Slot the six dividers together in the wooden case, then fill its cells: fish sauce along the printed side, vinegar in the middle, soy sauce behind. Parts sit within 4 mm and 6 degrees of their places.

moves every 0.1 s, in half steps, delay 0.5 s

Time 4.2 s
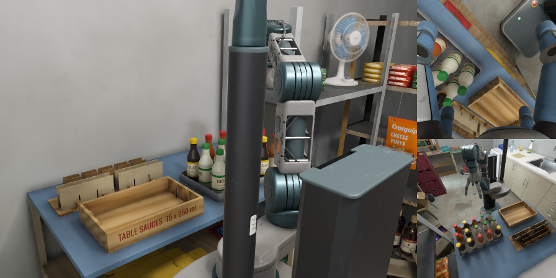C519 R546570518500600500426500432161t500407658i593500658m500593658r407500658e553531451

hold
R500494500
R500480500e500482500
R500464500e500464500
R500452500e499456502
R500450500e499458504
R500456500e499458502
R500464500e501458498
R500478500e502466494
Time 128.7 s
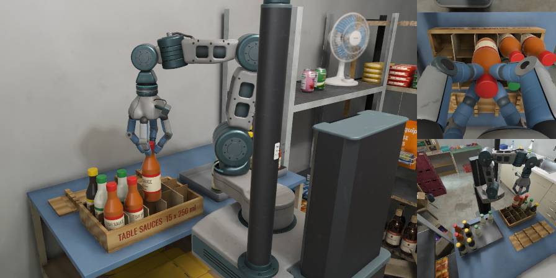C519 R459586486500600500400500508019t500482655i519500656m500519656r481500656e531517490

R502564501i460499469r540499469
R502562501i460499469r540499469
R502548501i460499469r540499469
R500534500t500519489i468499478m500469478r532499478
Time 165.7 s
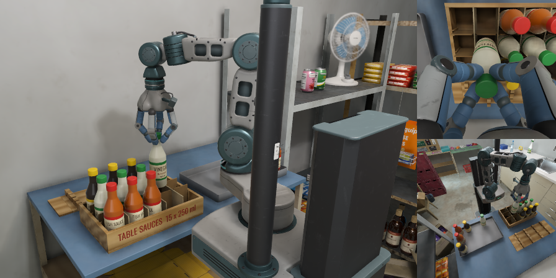C519 R460586508500600500400500508019t500481655i519500656m500519655r481500655e530517491

R502564501
R502564501
R500548500
R501532498t500520489i468500478m500469479r532500479
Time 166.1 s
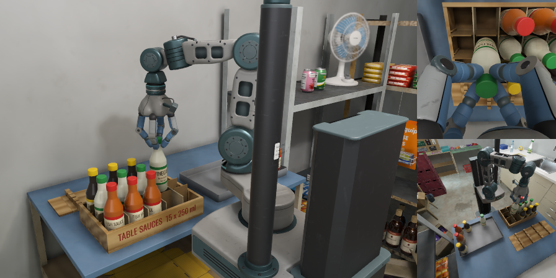C519 R460591509499600500400499508019t500481655i519500656m500519655r481500655e530517491

R501516498t500507497i488500494m500488494r512500494
R502506501t500499500i501500500m500501500r499500500
Rt500497500i503500500m500503500r497500500
R500500500t500495500i505500500m500505500r495500500
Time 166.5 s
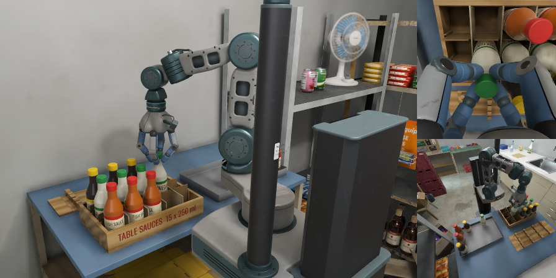C519 R460605509499600500400499508019t500481655i519500656m500519655r481500655e527516492

Rt500493500i508500500m500507500r493500500
R500500500t500493501i508500501m500507501r493500501
R500498500i505500501
R500486500t500498501
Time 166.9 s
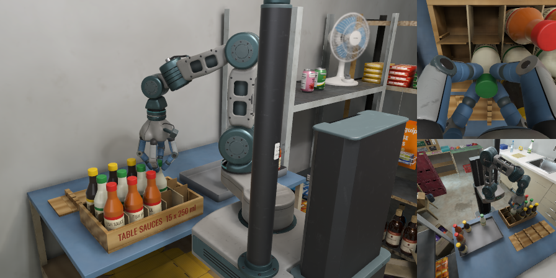C519 R460610509499600500400499508021t500480656i520500656m500520656r480500656e526516493

R502468501t500499501m500501501r499500501
R502442501
R503422505
R512430518
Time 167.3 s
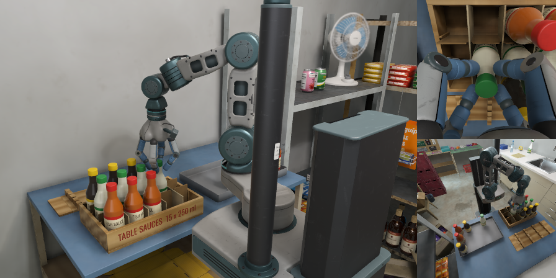C519 R460610509499600500400499508036t500473656i527500656m500527656r473500656e526516493

R526452536
R546478560
R560496578
R566504586
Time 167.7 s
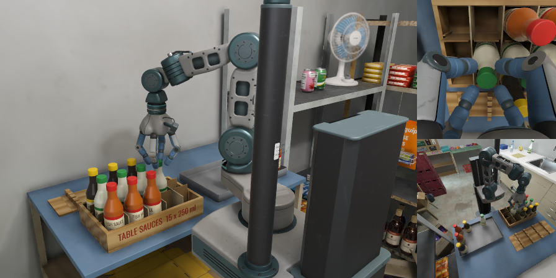C519 R461603509499600500400499508040t500470657i529500657m500529657r471500657e528516492

R568506588
R568506588
R568506588
R568506588
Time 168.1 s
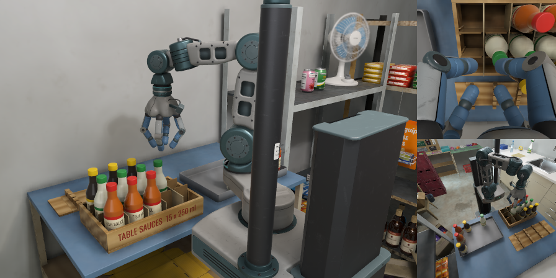C519 R466592516499600500400499508040t500470657i529500657m500529657r471500657e534517491

R568506588
R567504590502502499500
R567504590
R568506588
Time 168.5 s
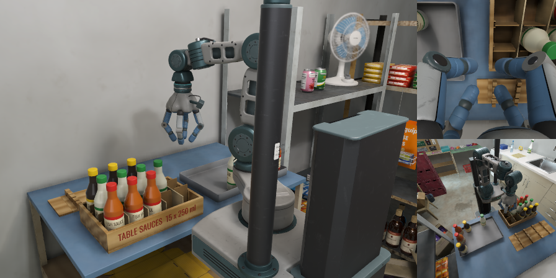C519 R481593535499600499400499508040t500470657i529500657m500529657r471500657e539516493

R568506588502500499500
R567506590
R565506590
R567506590
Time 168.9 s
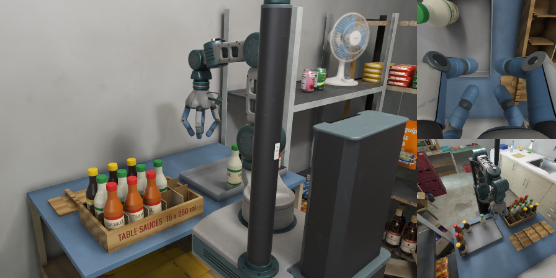C519 R495594554499600499400499508040t500470657i529500657m500529657r471500657e540516499

R568506588
R566506588
R565506590
R565506590
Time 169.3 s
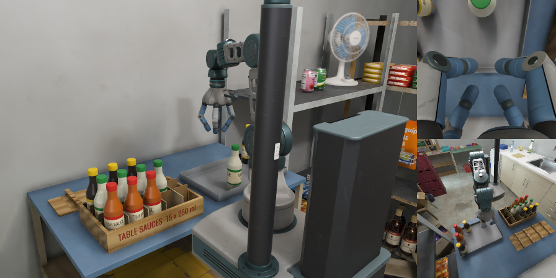C519 R510595573499600499400500508040t500470657i529500657m500529657r471500657e541518509

R565506590
R563506585
R556506577
R541504558
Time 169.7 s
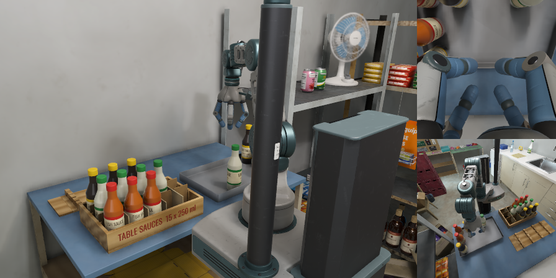C519 R525597592500600499400500508040t500470657i529500657m500529657r471500657e543523523

R523502537e513544537
R506500516e507522520
Re502506507
R498498501
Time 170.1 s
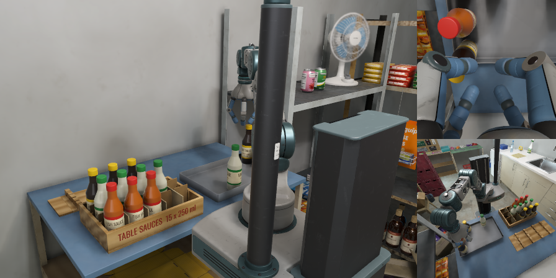C519 R539598611500600499400500508040t500470657i529500657m500529657r471500657e546533539

hold
hold
R499516502e525518509
R499534502
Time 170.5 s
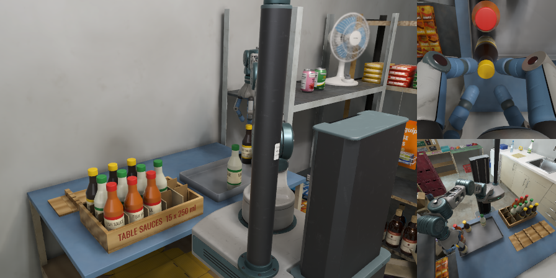C519 R546599619500600500400500508040t500470657i529500657m500529657r471500657e549542548

R504552499
R501556496t500505500i495500500m500494500r506500500
R497542495t500511500i489500500m500489500r511500500
R498522499t500507500i494500500m500494500r506500500
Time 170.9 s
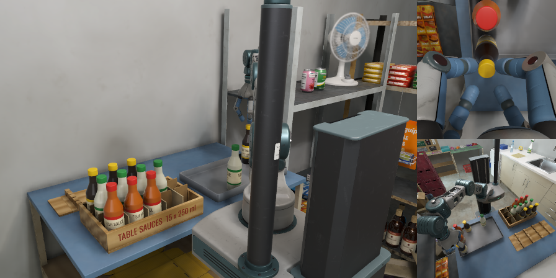C519 R546599620500600500400500508040t500470657i529500657m500529657r471500657e549542548

Rt500508496i488500495m500487494r513500494
Rt500516490i474500484m500473483r526500484
Rt500525484i461500472m500461471r539500472
R501498498i463500473m500463473r536500473
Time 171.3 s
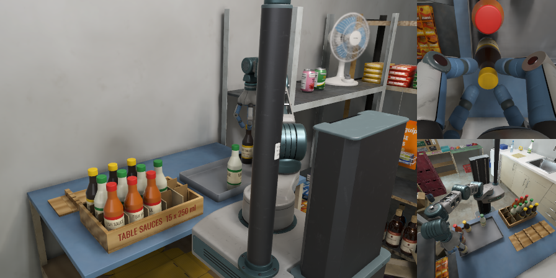C519 R546607620501600500400501509038t500471657i528500657m500528658r472500657e558552552

Rt500517490i471500481m500470481r529500481
R500494500t500516491i473500483m500472482r527500483
R500484500
R499468498
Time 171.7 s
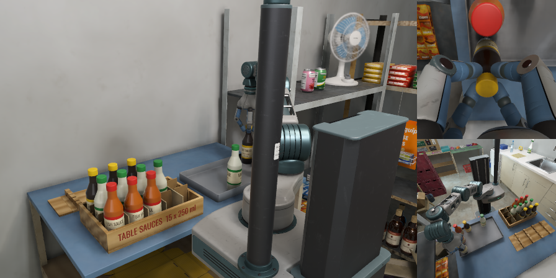C519 R546611620500600500400500508022t500480655i521500656m500520656r480500656e559554552

R497446495
R495426497t500517491i470500481m500470481r529500482
R480420482t500520489i467500477m500466477r533500478e424430466
R459420460t500523486i463500473m500463472r536500473e429438455
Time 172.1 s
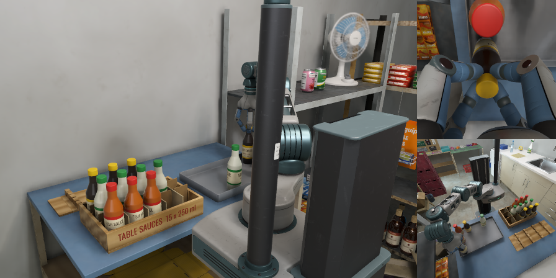C519 R546611620500600500400500508020t500481655i520500655m500519656r481500655e559554552

R446428445t500524485i462500471m500461470r538500471e445446448
R434446437
R426468429
R423482422
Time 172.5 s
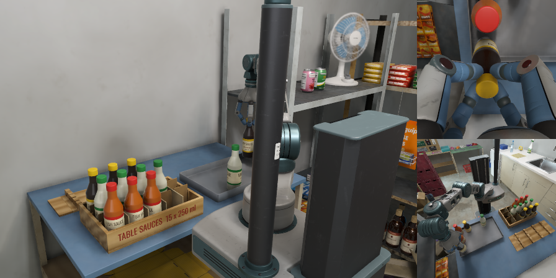C519 R546601620499600500400499509020t500481655i520500655m500519656r481500655e552544549

R426492421
R425496422
R425496422
R424496420
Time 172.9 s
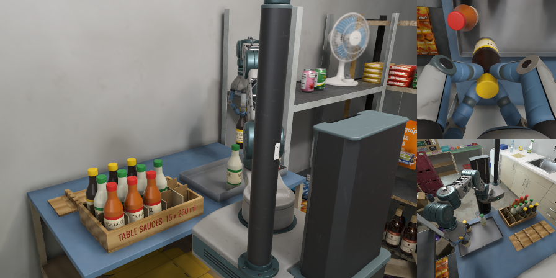C519 R535588609500600501400500509019t500481654i519500655m500519655r482500655e540530536

R423496422498500499500
R425496422
R425496422
R425496422
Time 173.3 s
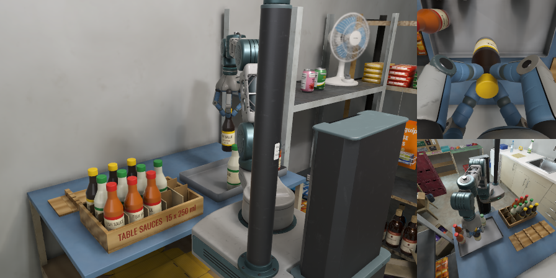C519 R519586592500600501400500509019t500481654i519500655m500519655r482500655e534521521

R425496422
R425498422
R425498422
R425496422
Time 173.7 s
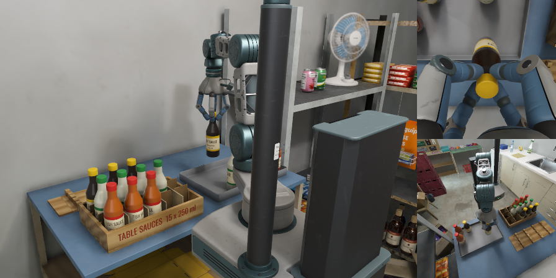C519 R503586575500600501400500509019t500481654i519500655m500519655r482500655e529518508

R427496423
R427496423
R425496422
R425498422
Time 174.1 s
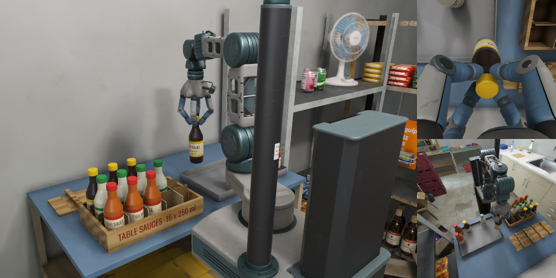C519 R487586559500600501400500509019t500481654i519500655m500519655r482500655e526517498

R429498425
R433496431
R448496445
R465498462
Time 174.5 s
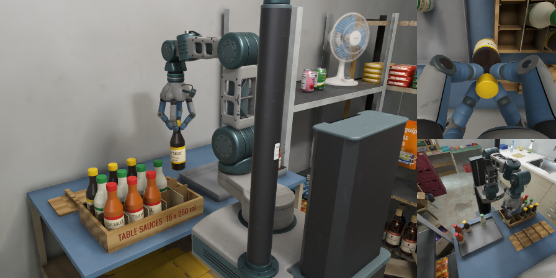C519 R471586542500600500400500509019t500481654i519500655m500519655r482500655e522516491

R482498481t500523486i462500470m501461470
hold
R500496500
hold
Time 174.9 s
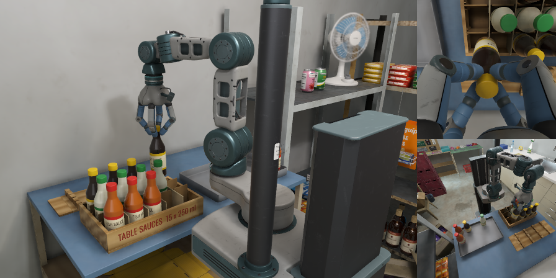C519 R455586526500600500400500509019t500481654i519500655m500519655r482500655e516516487

hold
R502504501499500502500
R502512501501500504500
R502520501
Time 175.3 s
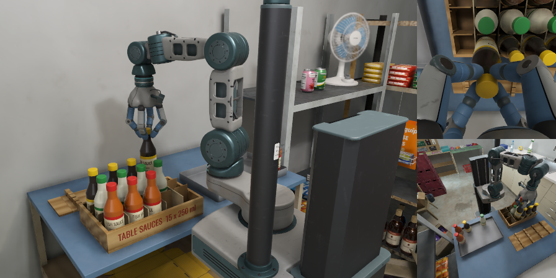C519 R450586521500600500400500509019t500481654i519500655m500519655r482500655e513516486

R500522500
R500534500
R500550500
R502562501
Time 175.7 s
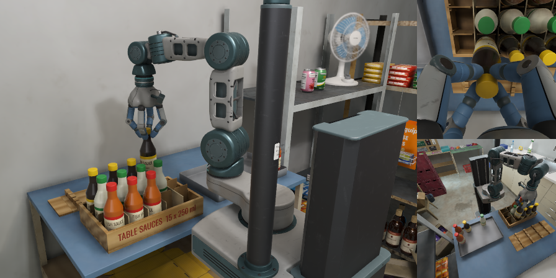C519 R450587521500600500400500509019t500481654i519500655m500519655r482500655e513516486

R502566501
R502556499
R501538498499500502500t500522487i463499472m501463472r536499473
R500522500t500511495i480500489m501480489r519500490
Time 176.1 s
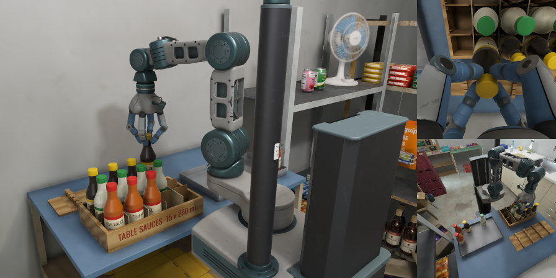C519 R450593521498600500400498509019t500481654i519500655m500519655r482500655e514516486

R502510501t500499500i501500500m500501500r499500500
R502502501t500498500i502500500m500502500r498500500
Rt500496500i504500500m500504500r496500500
hold
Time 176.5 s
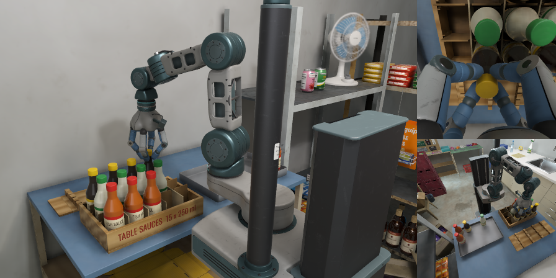C519 R450607521499600500400499508019t500481654i519500655m500519655r482500655e511517488

hold
R500498500i501500500m500503500r497500500
R500488500t500497501i503500501m500504501r496500501
R500472500t500496502i504500501m500504501r495500501
